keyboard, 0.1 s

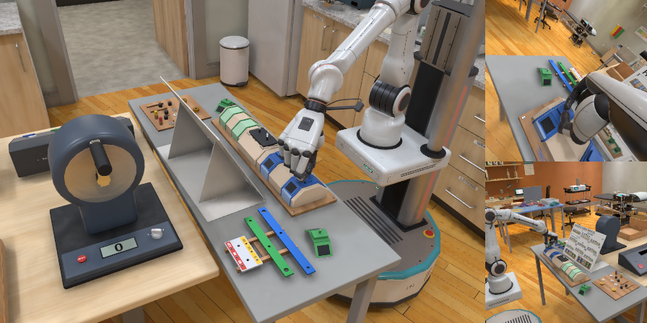R 193 745 953, 1 100 -4, -53 -3 -85, 0, tips 24 52 155, 26 79 157, 10 63 92, -14 60 82, -31 58 74. Base. Camera 825, 1 59 81, 100 -2 0

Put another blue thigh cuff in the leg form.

> z2 thumb 0 -2 0 index 0 3 0 middle 0 -1 2 ring 0 -1 2 little 0 -1 1
